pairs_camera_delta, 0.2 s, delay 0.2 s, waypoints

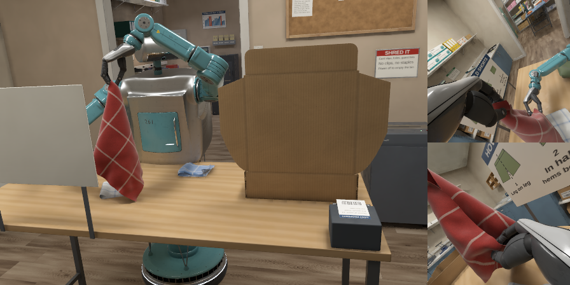R -393 51 1325, 97 4 26, 24 26 -94, 0, tips 16 43 122, 21 57 124, 4 55 124. L -342 -205 1245, -2 97 23, 89 -9 44, 0, tips 16 -43 122, 21 -57 124, 4 -57 124. Base. Camera 536, -7 -96 -27

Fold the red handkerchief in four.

R: position x=-26 y=-12 z=+12 rotation rx=-0.5 ry=+2.5 rz=+2.4 grip=+1 thumb thumb_x=+0 thumb_y=+2 thumb_z=-1 index index_x=+0 index_y=+0 index_z=+0 middle middle_x=+0 middle_y=+0 middle_z=+0 | L: position x=+2 y=+6 z=+2 grip=+1 thumb thumb_x=+0 thumb_y=-3 thumb_z=-1 index index_x=+0 index_y=+3 index_z=-1 middle middle_x=+0 middle_y=+0 middle_z=+0 | base forward=+0 left=+0 turn_left=+0.0
